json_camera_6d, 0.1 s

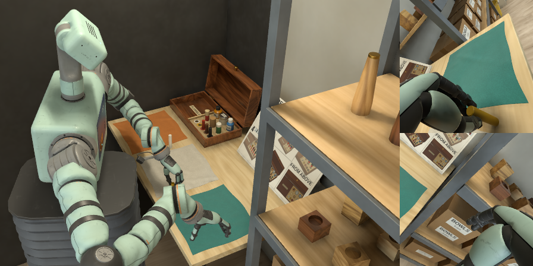R 28 297 1320, -1 81 59, 97 -13 19, 81, tips 13 -10 103, 18 89 104, 3 90 105. L -98 191 1700, 0 81 59, -88 -28 39, 9, tips 13 -26 105, 18 -49 106, 3 -45 106. Base. Camera 1218, 0 -81 -59
{"right": {"position": [0.028, 0.297, 1.320], "rotation": [-0.232, -0.574, 0.785, 0.973, -0.133, 0.190], "gripper": 0.081, "thumb": [0.013, -0.010, 0.103], "index": [0.018, 0.089, 0.104], "middle": [0.003, 0.090, 0.105]}, "left": {"position": [-0.098, 0.191, 1.700], "rotation": [-0.477, 0.516, -0.712, -0.879, -0.278, 0.387], "gripper": 0.009, "thumb": [0.013, -0.026, 0.105], "index": [0.018, -0.049, 0.106], "middle": [0.003, -0.045, 0.106]}, "base": [0.000, 0.000, 0.000]}

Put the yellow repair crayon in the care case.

{"right": {"position": [0.028, 0.297, 1.320], "rotation": [-0.232, -0.575, 0.785, 0.973, -0.133, 0.190], "gripper": 0.081, "thumb": [0.013, -0.010, 0.103], "index": [0.018, 0.089, 0.104], "middle": [0.003, 0.090, 0.105]}, "left": {"position": [-0.098, 0.191, 1.700], "rotation": [-0.477, 0.516, -0.712, -0.879, -0.279, 0.387], "gripper": 0.000, "thumb": [0.013, -0.034, 0.103], "index": [0.017, -0.044, 0.105], "middle": [0.003, -0.044, 0.104]}, "base": [0.000, 0.000, 0.000]}
